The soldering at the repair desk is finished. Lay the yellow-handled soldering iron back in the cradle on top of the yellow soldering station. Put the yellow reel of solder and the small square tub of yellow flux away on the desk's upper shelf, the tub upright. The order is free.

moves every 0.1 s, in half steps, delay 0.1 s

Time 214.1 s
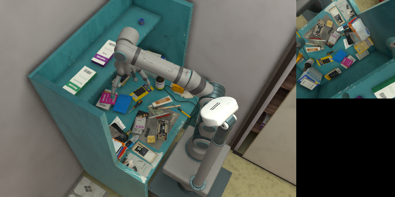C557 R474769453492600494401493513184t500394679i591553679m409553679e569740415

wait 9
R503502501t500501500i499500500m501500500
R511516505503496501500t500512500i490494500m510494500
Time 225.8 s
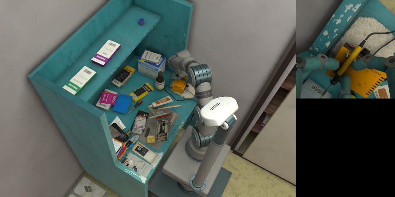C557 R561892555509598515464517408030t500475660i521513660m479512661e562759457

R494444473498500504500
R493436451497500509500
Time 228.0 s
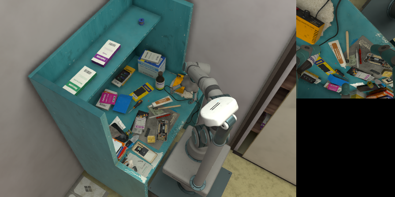C557 R555865504472596509464498407166t500407682i581546682m419546682e577745404

Rt500487497
hold
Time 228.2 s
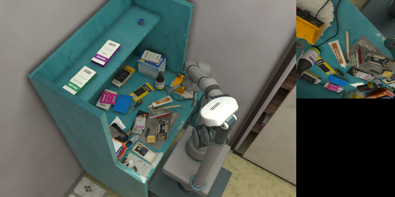C557 R555865504472596509464498407184t500396679i590552679m409552679e577745404

hold
hold
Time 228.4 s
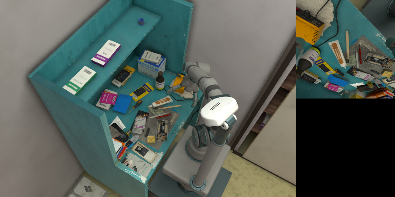C557 R555865504472596509464498407184t500394679i591552679m408553679e577745404

R490502485t500515500i489494500m510494500
R477508470498502501500t500513500
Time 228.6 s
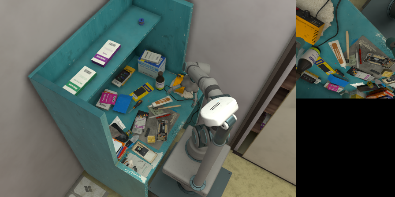C557 R554865502472596509464498407183t500398679i588551679m412551680e578745403

R461514449497502502500t500511500i490495500m509495500
R447518432495502503500t500506500i491495500m508495499
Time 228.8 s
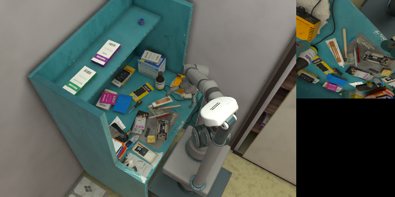C557 R550867497472596508463497407165t500408679i579546679m419547680e579745400

R441520424495502503500t500505500i490494500m509495499
R440522422495502503500t500505500i491494500m509495500
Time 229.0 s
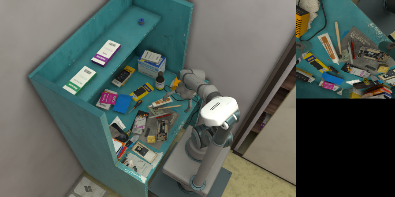C557 R545868491471595507462496407156t500411679i575544679m423544679e581746397

R439522421495502503500t500506500i491494500m510494500
R439522421493502505500t500507500i490494500m510494500e552522474
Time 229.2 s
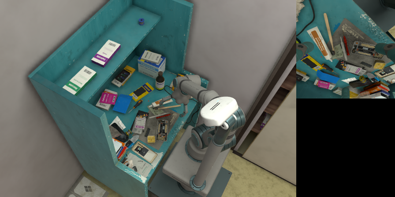C557 R536871480470595506461494408142t500415679i568539679m431540679e588748391

R439522421493502505500t500508500i490495500m510494500e558530482
R439524421493502505500t500508500i490495500m510494500e563536493
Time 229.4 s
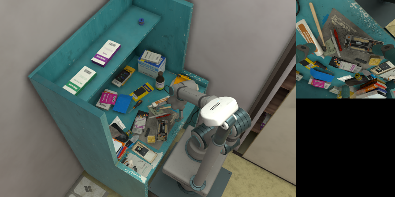C557 R530874471470595504461491408129t500420679i561535679m437536679e595751389

R439526421493502505500t500509500i490494500m510494500e562534509
R440530422493502505500t500509500i490494500m510494500e555532523
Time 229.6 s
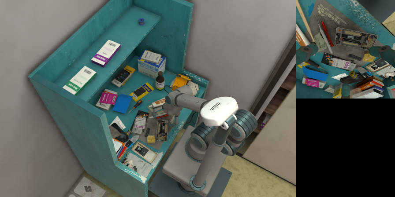C557 R524876465469595503460490409119t500424679i557533679m442533679e599753389

R441534424493502505500t500509500i490494500m510494500e538520537
R444536429493500505500t500508500i489494500m511494500e517506549
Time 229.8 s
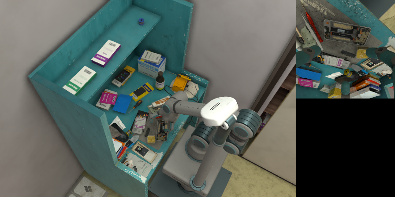C557 R518880456468595502459488410106t500430679i551529679m448530679e605757391

R453536438493500505500t500511500i495497500m505498500
R462534448495502503500t500512500i496497500m505498500
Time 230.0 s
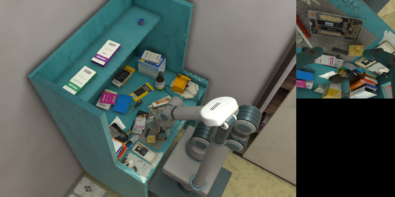C557 R511885447467594499459485410090t500438679i544526679m455526679e607757400

R471524461t500512500m504498500
R481516476497500502500t500501499i496498499m503498499
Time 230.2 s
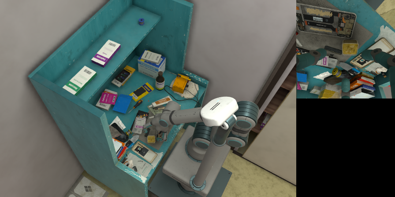C557 R508887444467594499458485410085t500444679i543525679m456526679e606757402

R490506490t500504499i492496498m508495498
Ri498499500m502499500
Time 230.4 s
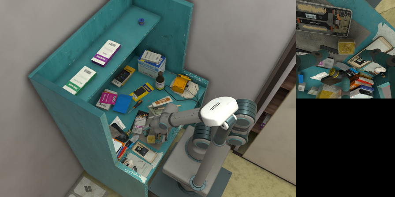C557 R506889441466594498459483411078t500446678i540523678m460524678e604756405

Rt500507499i495497499m505497499
Rt500503501i504502501m497502501
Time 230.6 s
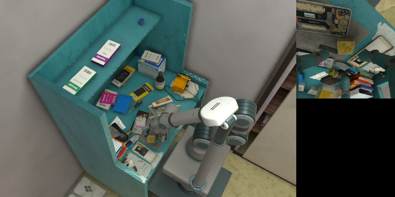C557 R506889441466594498459483411072t500450678i538522678m462522678e604756404

R499502498
R494516499
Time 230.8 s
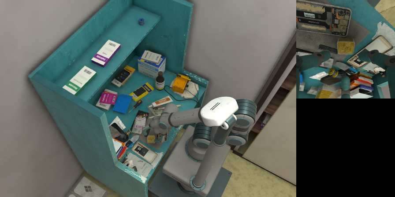C557 R506889441466594498459483411072t500452679i539522678m461523678e604756404

R490530500500502500500
R487538499
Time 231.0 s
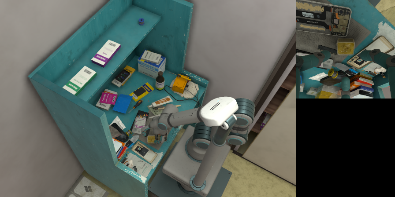C557 R505892441466594498458483411076t500452679i541524679m459524679e600755406

R484542499500502500500
R484540499
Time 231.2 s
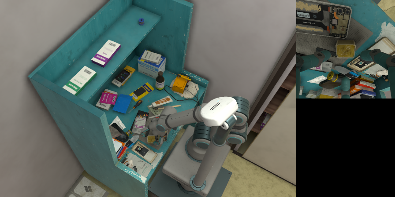C557 R503897441466594498457483411076t500452679i541524679m459524679e594755408

R487536499
R490528500
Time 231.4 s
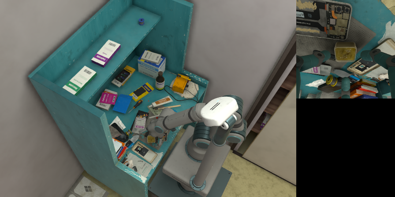C557 R502901441467594498457483411076t500452679i542524679m459524679e588755409

R493522500
R497512499
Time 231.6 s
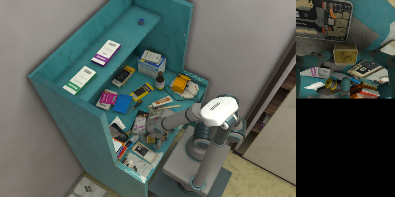C557 R501904441466594498457483411076t500452679i542524679m459524679e585756410

hold
hold
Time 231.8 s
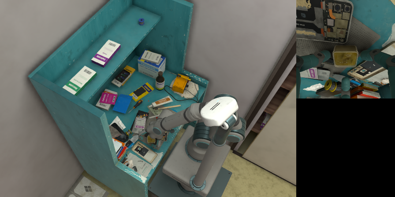C557 R501904441466594498457483411076t500452679i542524679m459524679e585756410

hold
hold
Rt500513500i489494500m510494500
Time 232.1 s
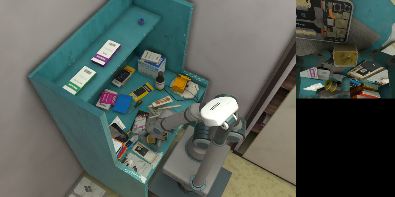C557 R501904441466594498457483411076t500452679i542524679m459524679e585756410

hold
Rt500513500i489494500m511494500
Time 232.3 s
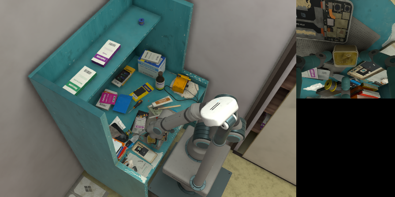C557 R501904441466594498457483411059t500462679i534520679m466520679e585756410

Rt500502499i499499499m501499499
Rt500503498i496496497m502498498
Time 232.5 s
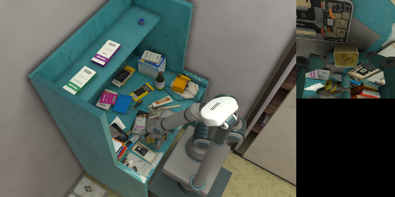C557 R501904441466594498457483411054t500463680i533521680m469518679e585756410

Rt500506497i493493496m504497497
Ri493494497
